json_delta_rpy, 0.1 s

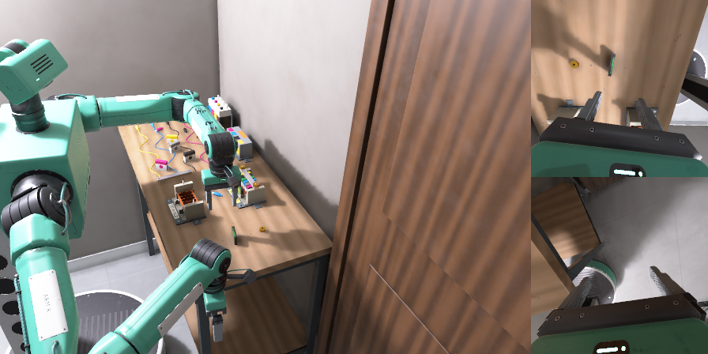R 440 -406 31, 0 0 -100, 0 -100 0, 110. L 527 -61 115, 0 0 -100, -100 -2 0, 65. Base. Camera 353 -1123 961, 23 79 -57, 97 -26 3

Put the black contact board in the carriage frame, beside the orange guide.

{"left": {"position": {"x": 7.3, "y": -12.1, "z": -12.8}, "rotation": {"roll": -0.1, "pitch": 0.1, "yaw": -0.8}}}
